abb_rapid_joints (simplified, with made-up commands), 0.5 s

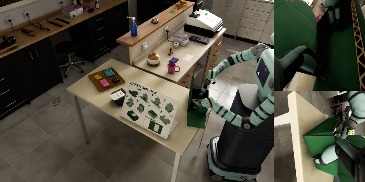R joints 29 41 -48 106 54 -54 -26, 453 -110 881, 53 -10 -84, 8 99 -7, 12, tips 14 25 104, 17 49 104, 4 51 104. L joints 23 12 -24 89 46 -61 -6, 508 51 878, 26 -7 -96, -64 74 -22, 0, tips 11 -35 102, 19 -44 105, 5 -44 104. Torso joints 342. Base. Camera 728 1325 2113, 14 -74 -65, -99 -16 -2
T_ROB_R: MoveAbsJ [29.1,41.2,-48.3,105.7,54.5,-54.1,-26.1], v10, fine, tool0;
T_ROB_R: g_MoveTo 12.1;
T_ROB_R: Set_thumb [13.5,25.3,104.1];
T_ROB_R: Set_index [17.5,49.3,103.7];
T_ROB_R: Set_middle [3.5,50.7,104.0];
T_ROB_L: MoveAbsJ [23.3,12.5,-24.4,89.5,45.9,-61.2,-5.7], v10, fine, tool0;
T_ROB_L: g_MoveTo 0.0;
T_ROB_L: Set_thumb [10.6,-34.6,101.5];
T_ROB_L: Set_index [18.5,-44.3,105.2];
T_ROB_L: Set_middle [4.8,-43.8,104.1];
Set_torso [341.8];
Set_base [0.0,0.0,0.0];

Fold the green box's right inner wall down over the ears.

T_ROB_R: MoveAbsJ [28.3,40.4,-48.6,104.4,52.8,-52.1,-27.5], v20, fine, tool0;
T_ROB_R: g_MoveTo 0.0;
T_ROB_R: Set_thumb [14.6,40.9,99.6];
T_ROB_R: Set_index [17.5,44.7,102.2];
T_ROB_R: Set_middle [3.5,48.2,103.5];
T_ROB_L: MoveAbsJ [23.5,12.3,-24.6,88.4,46.2,-60.7,-6.3], v10, fine, tool0;
T_ROB_L: Set_thumb [14.6,-53.6,92.5];
T_ROB_L: Set_index [16.6,-27.6,96.5];
T_ROB_L: Set_middle [3.9,-37.6,100.9];
Set_base [0.1,0.0,0.0];
